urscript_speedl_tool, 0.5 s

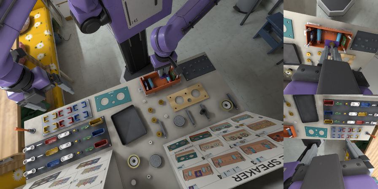R -329 399 155, 0 100 0, -84 0 -54, 94. L 37 566 328, 1 100 1, 94 -1 35, 19. Base. Camera 685, -10 93 36, 99 11 0

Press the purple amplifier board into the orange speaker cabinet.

speedl(in_tool([0.000, 0.000, 0.000, 0.00, 0.00, 0.00]), a=5) # right
rq_move(0) # right
speedl(in_tool([0.003, -0.005, 0.126, 0.01, 0.00, -0.01]), a=5) # left
rq_move(255) # left
set_base([0.000, 0.000, 0.000])
